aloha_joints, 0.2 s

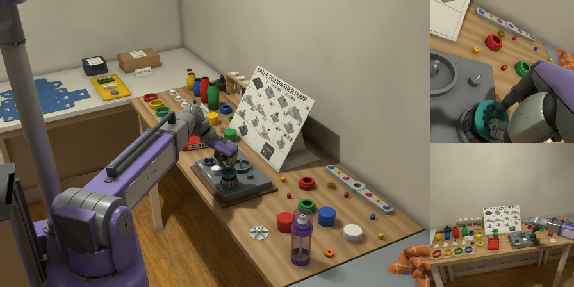R joints -51 89 70 -36 -81 78, 505 395 955, -1 0 -100, 91 -42 0, 0, tips 15 38 121, 15 64 122, 7 32 70, -8 29 64, -17 31 56. Torso joints 662. Base. Camera 101 -940 1856, 23 84 -50, 96 -29 -5
[-0.886, 1.561, 0.070, -0.627, -1.413, 1.368, 0.00, 0.015, 0.038, 0.121, 0.015, 0.064, 0.122, 0.007, 0.032, 0.070, -0.008, 0.029, 0.064, -0.017, 0.031, 0.056, 0.662, 0.000, 0.000, 0.000]

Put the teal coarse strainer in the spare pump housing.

[-0.883, 1.554, 0.070, -0.628, -1.405, 1.370, 0.00, 0.017, 0.054, 0.115, 0.018, 0.049, 0.118, 0.007, 0.032, 0.070, -0.008, 0.029, 0.063, -0.016, 0.031, 0.058, 0.662, 0.000, 0.000, 0.000]
